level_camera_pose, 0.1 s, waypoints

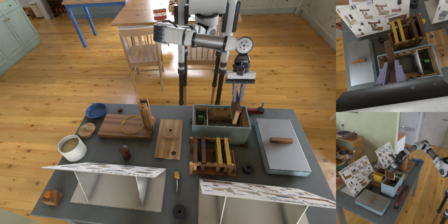R 263 578 583, -5 89 -46, -99 0 12, 16. Base. Camera 848, -6 74 67, 100 8 0
R566644396495589454401500512016 B500500500

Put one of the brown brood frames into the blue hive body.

R569646400495589454401500512000 B500501500
